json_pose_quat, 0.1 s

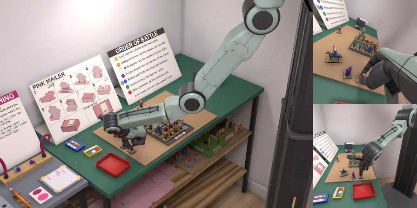R 561 -128 52, 11 -18 -98, -74 -67 4, 0, tips 19 41 148, 22 69 150, 8 52 86, -13 49 76. Base. Camera 287 1518 1370, 8 -83 -55, -100 -9 -1
{"arm": {"position": [0.561, -0.128, 0.052], "rotation": [0.061, 0.910, -0.401, 0.086], "gripper": 0.000, "thumb": [0.019, 0.041, 0.148], "index": [0.022, 0.069, 0.150], "middle": [0.008, 0.052, 0.086], "ring": [-0.013, 0.049, 0.076]}, "base": [0.000, 0.000, 0.000]}

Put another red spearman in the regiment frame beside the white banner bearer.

{"arm": {"position": [0.560, -0.129, 0.065], "rotation": [0.060, 0.914, -0.393, 0.087], "gripper": 0.001, "thumb": [0.020, 0.050, 0.146], "index": [0.022, 0.061, 0.147], "middle": [0.008, 0.052, 0.082], "ring": [-0.013, 0.049, 0.074]}}
